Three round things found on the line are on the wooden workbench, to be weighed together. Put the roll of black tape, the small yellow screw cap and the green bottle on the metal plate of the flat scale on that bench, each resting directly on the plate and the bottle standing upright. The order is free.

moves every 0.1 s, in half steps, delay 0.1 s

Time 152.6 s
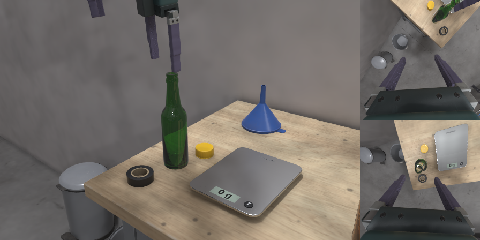C525 R495547423504599514553510416080e488478360 L453527465512599490507489401080e405474507

hold
R498504501501504497500
R497510502501510490494
R493518504501516483500
R491522508504522476491
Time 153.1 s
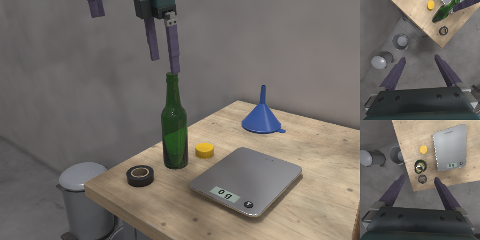C525 R495548424510599514548507413080e486481361 L453527465512599490507489401080e405474507

R491524508504526473500
R491524508504526473497
R491522508503524475500
R490520506504522476500
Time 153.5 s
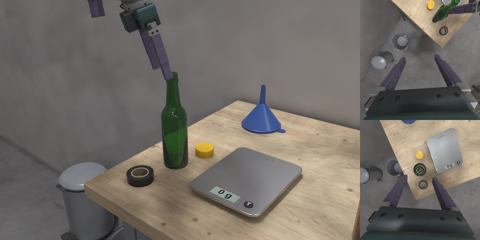C525 R493553425529595513534502406068e477490362 L454527465511599490507489401080e405474507

R493516504503518479500
R495514503502516485500
R498508504500510488500
R498506501500508493497
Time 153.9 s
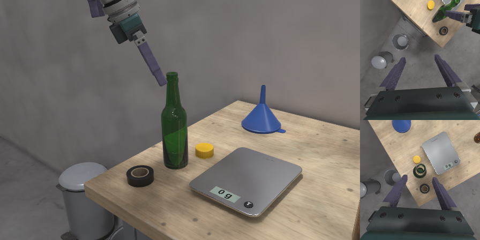C525 R492556426540591510524500403068e471495364 L453527465511599490507489401080e405474507

hold
R498502501502502499500
hold
hold
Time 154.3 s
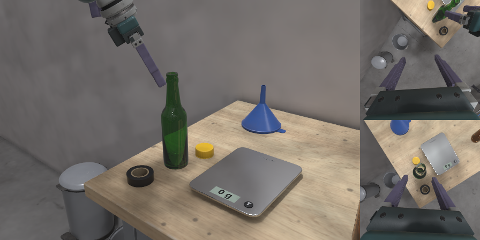C525 R492556426542590510522500402065e469496365 L453527465512599490507489401080e405474507

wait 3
R507520500
R513542501
R524556504499500498500
R530552507
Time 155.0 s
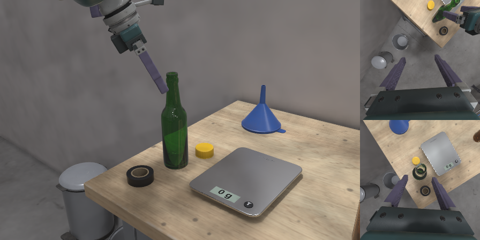C525 R494563426543590509522500402065e469497366 L453527465512599490507489401080e405474507

R537538510
R534524509
R528512506
R517508504
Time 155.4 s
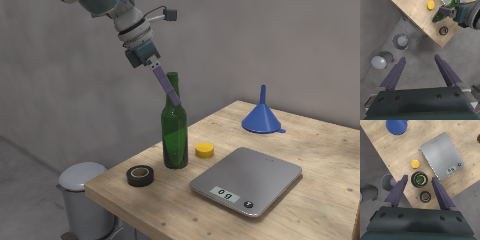C525 R500569428543590509522500402065e471498369 L454527465512599490507489401080e405474507

R508504502
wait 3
R500500500500500500460
R500500500500500500460
R500500500500500500460
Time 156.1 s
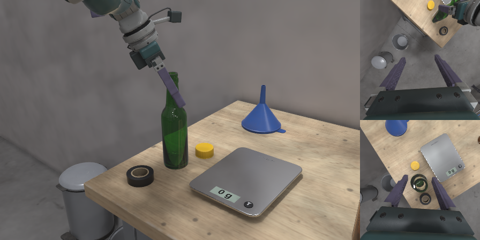C525 R502569428543590509522500402065e471498370 L453527465512599490507489401080e405474507

hold
R500500500500500500460
R500500500500500500460
R500500500500500500460
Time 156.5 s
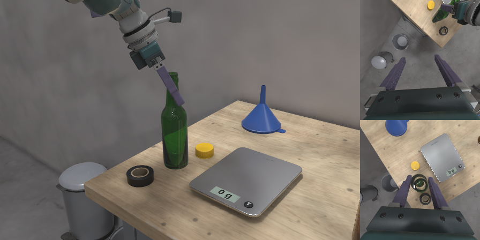C525 R502569428543590509522500402036e471498370 L453527465512599490507489401080e405474507

hold
hold
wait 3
R503474498
R514450496500502500500
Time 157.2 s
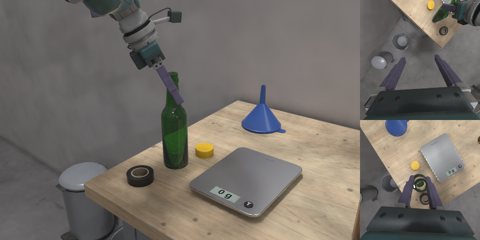C525 R501569428543590509522500402031e472498370 L453527465512599490507489401080e405474507

R548440486500504500500e529474482
R579452476500506500500
R603470468
R609484466499504498500
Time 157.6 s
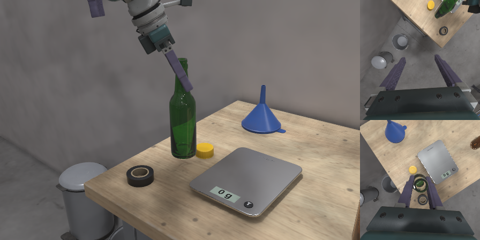C525 R512559425542590508520500402031e479491366 L453527465512599490507489401080e405474507

R612492464499504498500
R613494466501506497500
R612494464
R612494464499504498500e529484515
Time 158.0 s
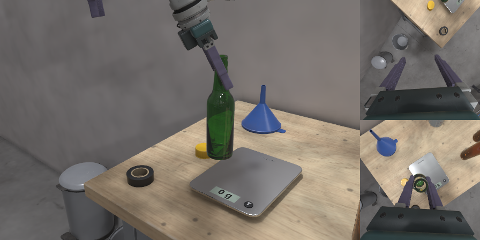C525 R533558418543590507517500401031e487485366 L453527465512599490507489401080e405474507

R604496467499504498500
R591502471499504498500
R569516478499504498500
R547526484
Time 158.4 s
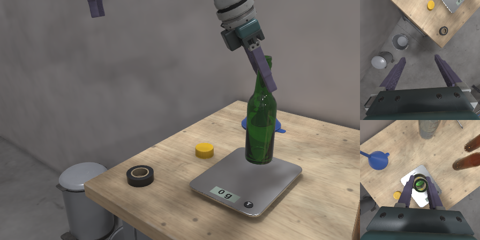C525 R552558411543590506514500401031e491484370 L453527465512599490507489401080e405474507

R523528492500502500500
R510522496
hold
R498506501
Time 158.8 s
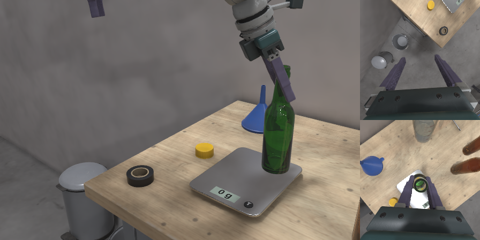C525 R557563409544590506513500401031e491486374 L453527465512599490507489401080e405474507

hold
hold
hold
R500506500
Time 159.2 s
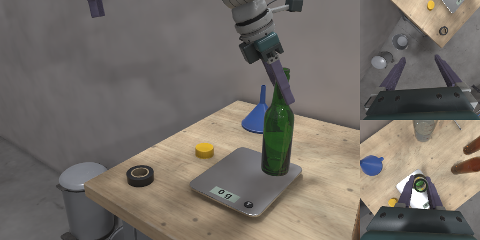C525 R557563409544590505513500401031e491486374 L453527465512599490507489401080e405474507

R501512502500500500533
hold
hold
hold
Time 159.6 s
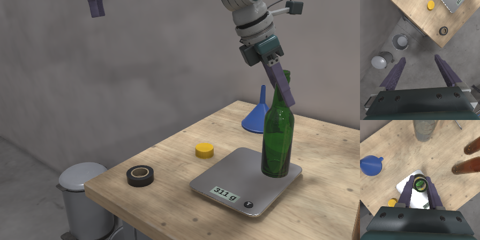C525 R557564410544590505513500401031e491487375 L454527465512599490507489401080e405474507

R499504498
hold
R500500500
hold
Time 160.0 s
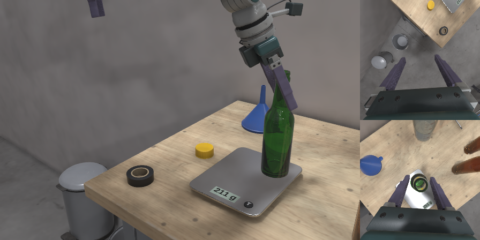C525 R557565410544590505513500401064e491487375 L453527465512599490507489401080e405474507

hold
hold
R475496497500496500500
R446492497500488500500
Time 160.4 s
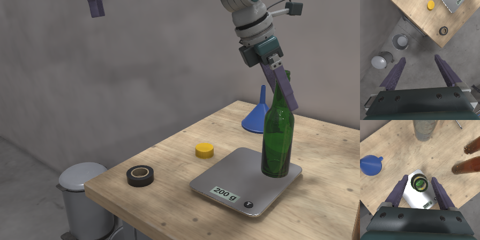C525 R557565410544590505513500401064e491487375 L454527465512599490507489401080e405474507

R413496505500480500500
R402508522502476499504
R400526544502474499500e464520480
R411542561502474499507
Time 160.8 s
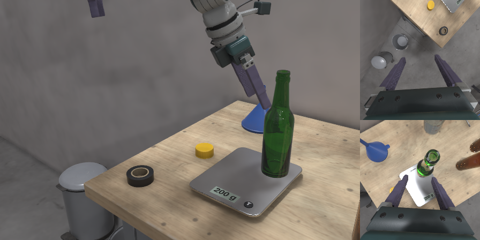C525 R541565412543589511526500403064e487484366 L454527465512599490507489401080e405474507

R421550574500474500500
R428552577500474500500
R435548572502478499500
R441544564502480499503
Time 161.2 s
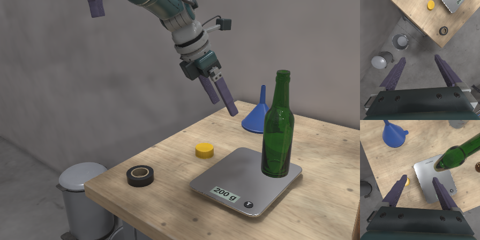C525 R524575428541589519543500410071e480495372 L453527465511599490507489401080e405474507

R451536553502484499500
R462528541500486500500
R475520528500490500500
R483514518
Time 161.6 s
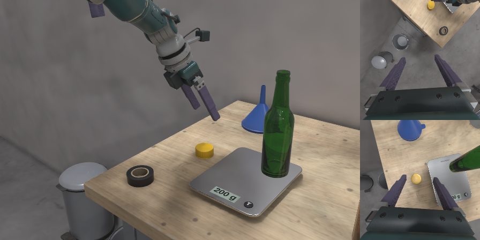C525 R517581436539589523552500414074e476499378 L453527465512599490507489401080e405474507

R491506508
hold
hold
hold
R500510500e494512499 L500510500e500510500
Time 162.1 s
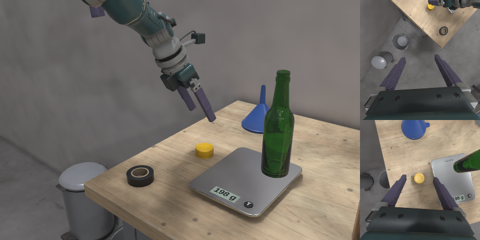C525 R515582438539589524552500415074e476500379 L453527465512599490507489401080e405474507

R500526500e494528499 L500526500e500526500
R500544500e496544500 L500544500e500542500
R502554499e499550503 L500556500e499552498
R500558500e499550506 L500558500e499552498
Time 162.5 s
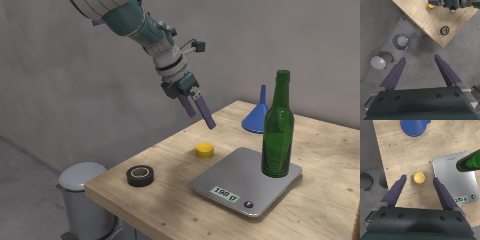C525 R516590438539589524552500415074e475507379 L454534465512599490507489401080e405480507

R500552500e499548503 L500552500e499550498
R501546502e500546500 L500546500e500546500
R500540500e502544496 L500540500e501544502
R500530500e502540492 L500530500e501536502
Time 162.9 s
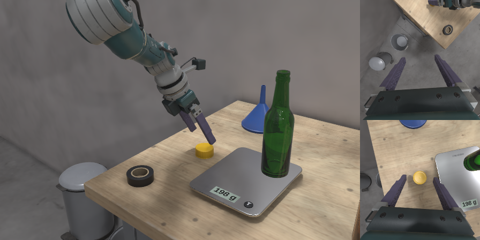C525 R516599438539589524552500415074e475516380 L454544465512599490507489401080e405490507

hold
L500502500
hold
hold
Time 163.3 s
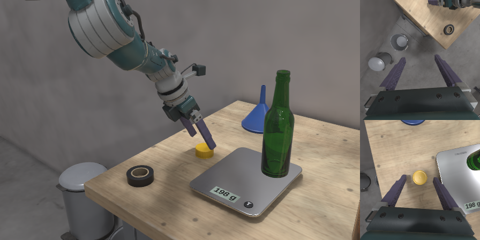C525 R516601438539589524552500415074e475519379 L453545465512599490507489401080e405492507

hold
R503516501500498500500
R505532504
R506538506502498499500
R505534504
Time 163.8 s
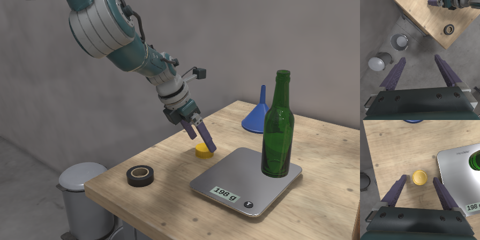C525 R516605438539589524553500415074e474520382 L453545465512599490507489401080e405492507

R504524502
R501516502
hold
R502502499
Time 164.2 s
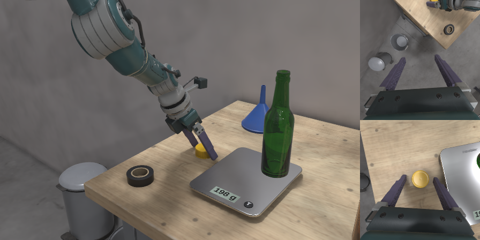C525 R517609438539588525553500415074e474521385 L453545465512599490507489401080e405492507

hold
hold
R500500500500500500460
R500500500500500500460
R500500500500500500460
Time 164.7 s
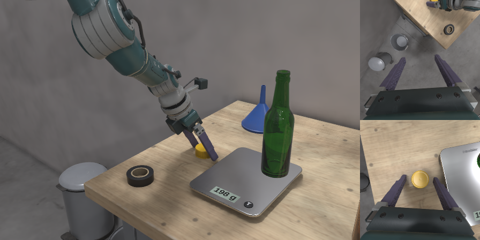C525 R517609438539588525553500415068e474521385 L453545465512599490507489401080e405492507

R500500500500500500460
R500500500500500500460
R500500500500500500460
R500500500500500500490
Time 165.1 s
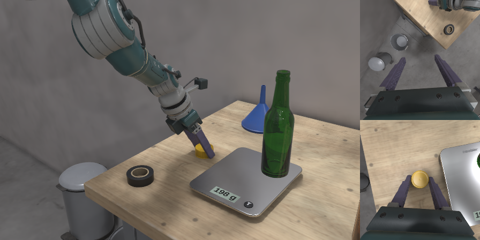C525 R517609438539588525553500415046e474521385 L453545465512599490507489401080e405492507

R500500500500500500490
R500500500500500500490
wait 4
R505472497500506500500
R517444489500512500500
R546434471500520500500
R573446454500524500500
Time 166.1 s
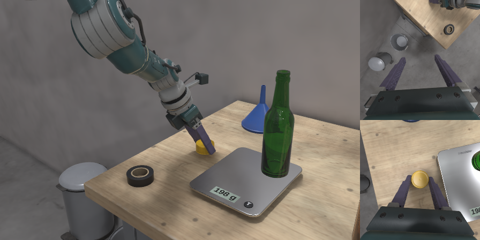C525 R519602437541588523549500413046e476518380 L453545465512599490507489401080e405492507

R589470446500524500500
R589492446499520498500
R572516457499518498500
R552528467500516500500
